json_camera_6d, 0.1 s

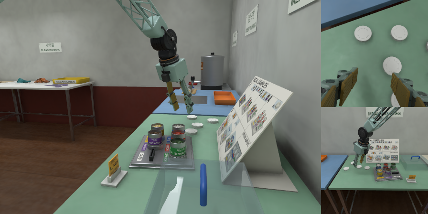R 109 0 1055, 28 84 47, 70 15 -69, 76. Base. Camera 1205, -2 -97 -23
{"arm": {"position": [0.109, 0.000, 1.055], "rotation": [0.651, -0.527, 0.546, 0.704, 0.152, -0.693], "gripper": 0.076}, "base": [0.000, 0.000, 0.000]}

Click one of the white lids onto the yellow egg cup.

{"arm": {"position": [0.131, -0.005, 1.101], "rotation": [0.629, -0.556, 0.543, 0.719, 0.151, -0.678], "gripper": 0.076}, "base": [0.000, 0.000, 0.000]}
